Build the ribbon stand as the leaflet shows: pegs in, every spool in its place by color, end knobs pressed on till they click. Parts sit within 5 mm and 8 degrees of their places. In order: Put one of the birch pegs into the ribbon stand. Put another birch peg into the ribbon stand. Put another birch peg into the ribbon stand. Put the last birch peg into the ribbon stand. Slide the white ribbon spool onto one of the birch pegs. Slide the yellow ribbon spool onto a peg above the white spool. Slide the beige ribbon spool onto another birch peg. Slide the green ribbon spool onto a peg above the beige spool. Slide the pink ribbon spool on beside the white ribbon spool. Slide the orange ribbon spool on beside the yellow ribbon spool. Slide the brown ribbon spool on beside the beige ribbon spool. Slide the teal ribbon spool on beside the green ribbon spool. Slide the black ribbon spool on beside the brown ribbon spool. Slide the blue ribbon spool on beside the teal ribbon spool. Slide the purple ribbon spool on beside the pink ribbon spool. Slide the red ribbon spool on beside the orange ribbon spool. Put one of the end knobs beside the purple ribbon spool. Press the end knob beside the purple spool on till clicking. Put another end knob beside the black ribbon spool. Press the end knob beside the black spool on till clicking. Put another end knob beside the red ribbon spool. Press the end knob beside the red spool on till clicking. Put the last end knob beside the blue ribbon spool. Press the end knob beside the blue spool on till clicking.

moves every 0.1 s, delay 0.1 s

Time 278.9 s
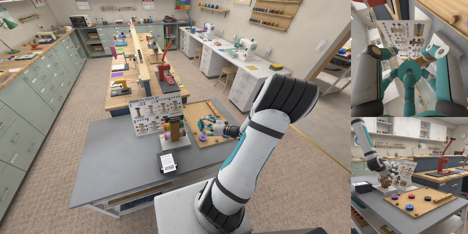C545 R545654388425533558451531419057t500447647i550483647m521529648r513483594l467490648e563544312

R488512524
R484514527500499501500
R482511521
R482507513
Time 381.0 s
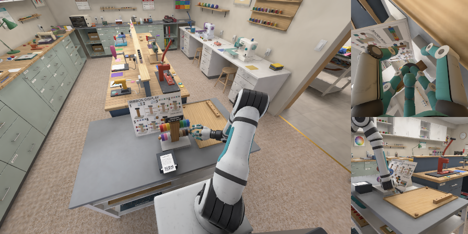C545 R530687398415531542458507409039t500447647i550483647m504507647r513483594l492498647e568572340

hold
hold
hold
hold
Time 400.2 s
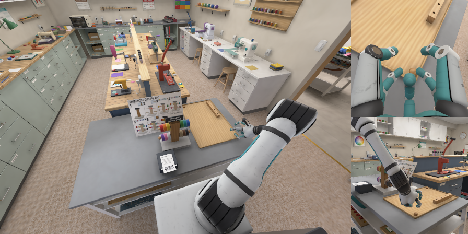C545 R619691401461575553590544504050t500447647i550483647m514520647r513483594l477493647e591570321

R493498495500480495500
R494498495499481494500
R493498494499481494500
R493498494499480495500
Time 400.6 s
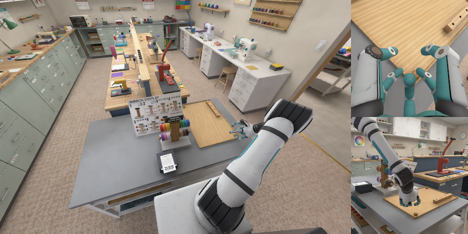C545 R616690398453579539588536531050t500447647i550483647m514520647r513483594l477493647e590571323

R494499494499480495500
R495499494499480495500
R495498495499480495500
R495498495499480495500
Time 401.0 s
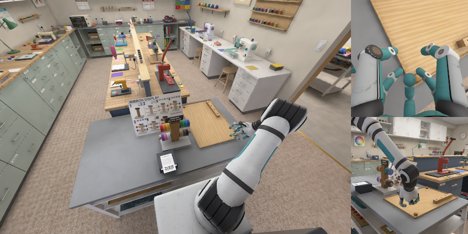C545 R614690396450583524577530556050t500447647i550483647m514520647r513483594l477493647e589573326

R495499495499480495500
R495499495499480495500
R496499496499480495500
R496499495499480495500
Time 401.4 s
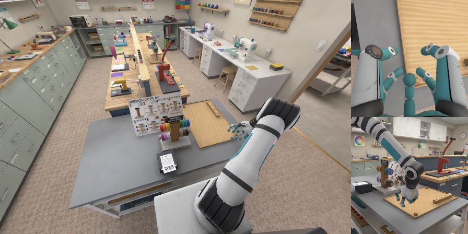C545 R612690393452587507558526577050t500447647i550483647m514520647r513483594l477493647e587574329

R497498496498480496500
R497498496498480496500
R497499497498480496500
R498499497498480496500
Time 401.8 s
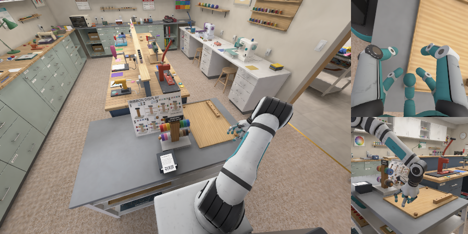C545 R611690391458590491534525591050t500447647i550483647m514520647r513483594l477493647e584575332

R498499497498480496500
R498499498498480496500
R499499498497480496500
R499499499497480496500
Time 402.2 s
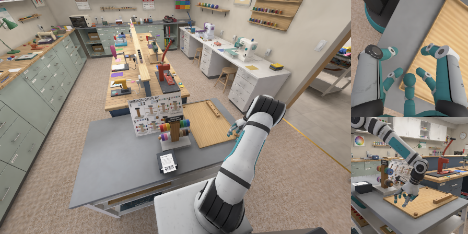C545 R611690390468592477506526596050t500447647i550483647m514520647r513483594l477493647e581576335

R499499500497480496500
R500498500497480496500
R500499500497480496500
R500499500497480497500
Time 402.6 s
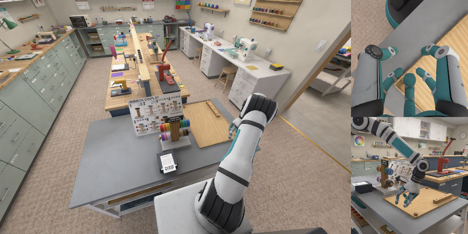C545 R611690390482592465479531593050t500447647i550483647m514520647r513483594l477493647e577577339

R501499501497480497500
R501499502496480497500
R501499503496480497500
R501499503496480497500
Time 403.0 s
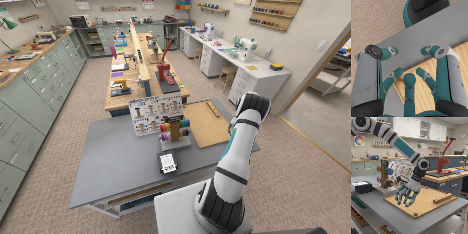C545 R612690391498590457453537580050t500447647i550483647m514520647r513483594l477493647e573578342

R502499503496480497500
R502499504496480497500
R502499505496481497500
R502499505495481497500
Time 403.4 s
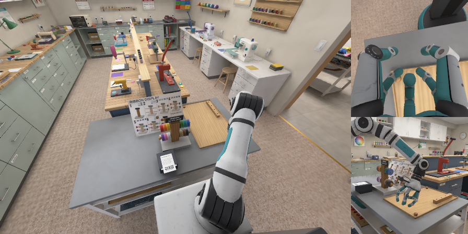C545 R614690392513588454435543563050t500447647i550483647m514520647r513483594l477493647e569579344

R502500505495480497500
R502500506495480497500
R503499507495480497500
R503499508495480497500
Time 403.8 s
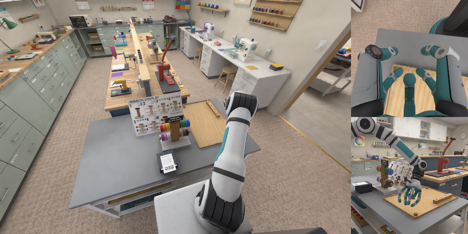C545 R616690395533583455420550534050t500447647i550483647m514520647r513483594l477493647e565579346

R503499508495481497500
R503500508494481497500
R503500509494480497500
R503500509494480497500
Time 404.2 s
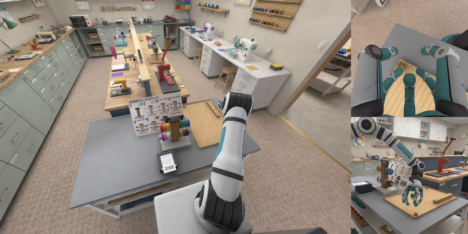C545 R618690399547578459417555509050t500447647i550483647m514520647r513483594l477493647e561580348

R503499509494482497500
R503500508495484498500
R502500506496488499500
R501499504498492499500
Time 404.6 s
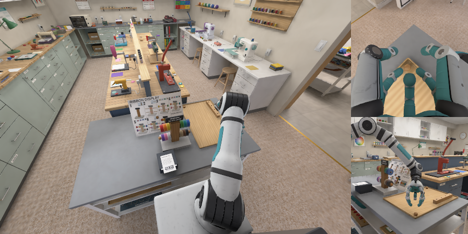C545 R620690404561572468421557477050t500447647i550483647m514520647r513483594l477493647e559580349

R500499501499496499500
R500499500500498499500
R500499499500499500500
R500499499
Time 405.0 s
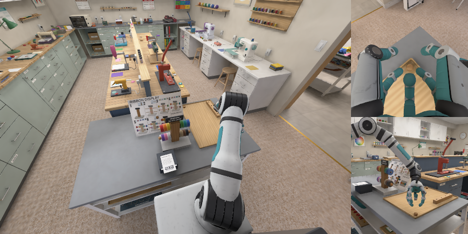C545 R620691406565571472424557469050t500447647i550483647m514520647r513483594l477493647e558580349

hold
hold
hold
R505504497500503500500
R510511494500506499500
